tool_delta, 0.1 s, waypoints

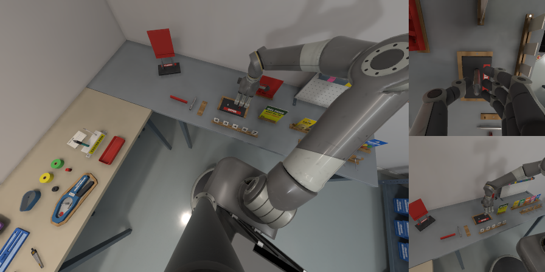R 238 702 512, 0 100 0, -39 0 -92, 21, tips 0 -23 176, 30 21 178, 0 21 178, -30 21 178. Base. Camera 816, 0 93 36, 100 0 0

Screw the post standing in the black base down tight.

R500500500500500503492t500505500i500495500m500496500r500496500
